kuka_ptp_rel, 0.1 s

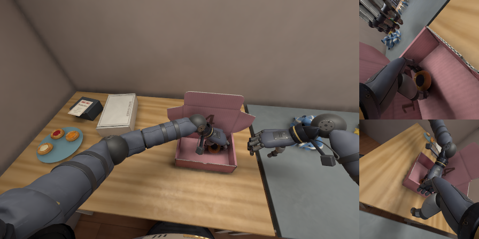R joints 6 58 -7 110 92 -81 -60, 407 -307 129, 1 0 -100, 15 99 0, 52, tips 15 13 124, 21 80 125, 4 81 125, -12 81 121, -27 83 109. L joints 51 4 -76 72 64 -51 -38, 490 -151 21, 17 -1 -98, 7 100 0, 65, tips 15 -7 124, 24 -87 126, 6 -86 125, -10 -40 66, -21 -39 60. Torso joints 748. Base. Head 3 50. Camera 127 4 655, 64 3 -77, 5 -100 0

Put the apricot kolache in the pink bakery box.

R: GRIP(52.2)
L: PTP_REL {A1 0.51, A2 0.40, A3 0.29, A4 1.27, A5 -0.07, A6 -0.88, A7 0.87}
